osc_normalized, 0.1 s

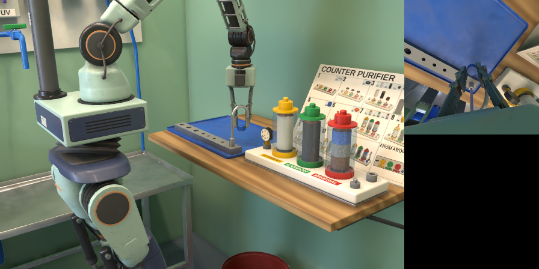R 501 15 90, 0 0 -100, 71 -71 0, 26. Base. Camera -385 -1095 479, 52 80 -29, 83 -56 -3

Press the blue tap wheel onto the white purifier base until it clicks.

[0.002, -0.007, 0.148, 0.000, 0.000, 0.000, 0.99, 0.000, 0.000, 0.000]
